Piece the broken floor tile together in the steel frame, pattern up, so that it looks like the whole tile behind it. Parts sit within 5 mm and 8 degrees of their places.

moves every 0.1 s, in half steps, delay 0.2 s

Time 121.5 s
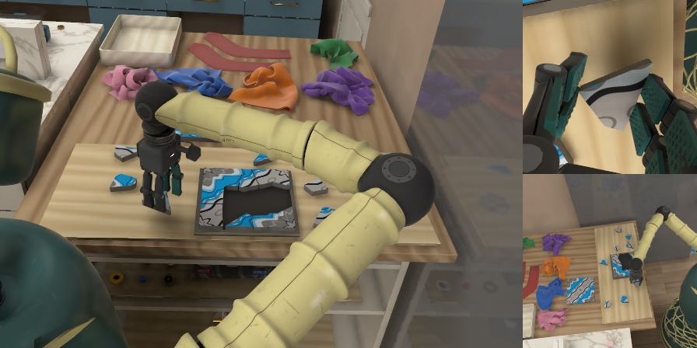C537 R460681465498600501453500412052e561618399

R595498496500572500500e543492432
R590498496500572500500e537490436
R579498497501564498500e529490443
R567500498501552498500
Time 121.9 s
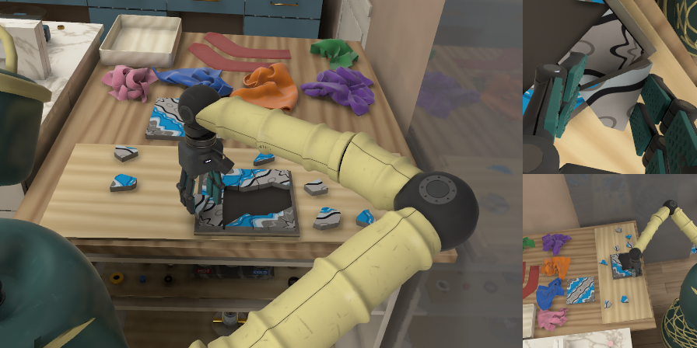C537 R481681464498600500413499450052e571615384

R547510498500536500500
R529518500500522500500
R513514500501510498500
hold
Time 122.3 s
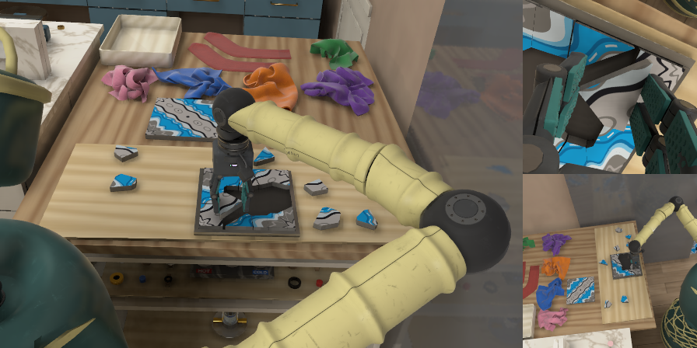C537 R496682463498600501401499489052e577614374

R498498499500500500500
hold
hold
R498502499
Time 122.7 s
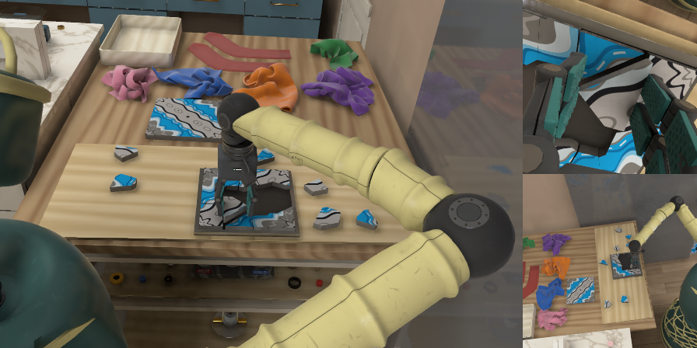C537 R498684463499600501400499493052e577615373

R498506499
R498510499
R498514499
R499512497500502500500
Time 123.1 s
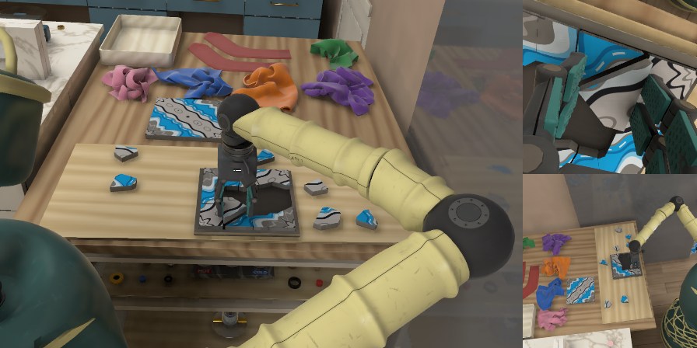C537 R498685463499600501400499493052e577615373

R498510495
hold
R498502499500500500514
R500500500500500500507
